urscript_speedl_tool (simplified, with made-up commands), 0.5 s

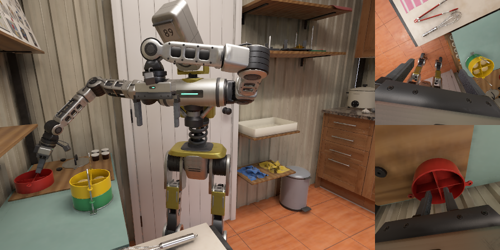R -713 415 916, -38 91 -16, 39 0 -92, 30. L -95 139 622, 0 100 0, -97 0 24, 110. Base. Camera 503, -1 23 97, 100 3 0

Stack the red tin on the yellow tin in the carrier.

right: speedl(in_tool([-0.003, -0.005, 0.021, 0.00, 0.00, 0.00]), a=5)
right: rq_move(186)
left: speedl(in_tool([0.000, 0.000, 0.000, 0.00, 0.00, 0.00]), a=5)
left: rq_move(0)
set_base([0.000, 0.000, 0.000])
